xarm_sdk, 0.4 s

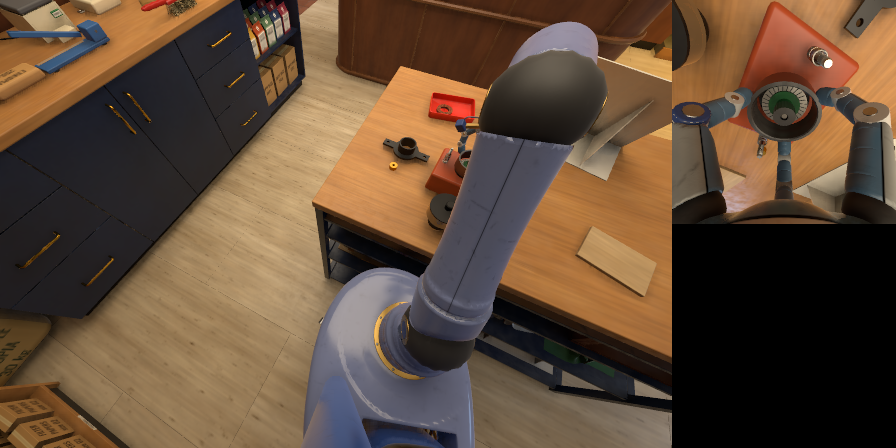R 520 -151 117, 0 0 -100, 92 -40 0, 76, tips 0 -46 146, 40 23 146, -39 23 146. Base. Head 8 62. Camera 4 160 627, 47 6 -88, 14 -99 0
arm.set_servo_cartesian([519.6, -150.7, 116.6, -179.9, -0.2, 66.6])
arm.set_gripper_position(454)
arm.move_thumb(0.0, -46.1, 146.2)
arm.move_index(40.0, 23.3, 146.4)
arm.move_middle(-39.0, 23.1, 146.1)
base.move(0.0, 0.0, 0.0)
head.move(7.9, 61.9)

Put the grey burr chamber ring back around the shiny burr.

arm.set_servo_cartesian([519.8, -150.4, 106.4, -179.9, -0.2, 66.7])
arm.set_gripper_position(364)
arm.move_thumb(0.0, -34.2, 144.2)
arm.move_index(25.0, 15.3, 143.4)
arm.move_middle(-24.7, 14.9, 143.2)
base.move(0.0, -0.1, 0.0)
head.move(7.8, 61.9)
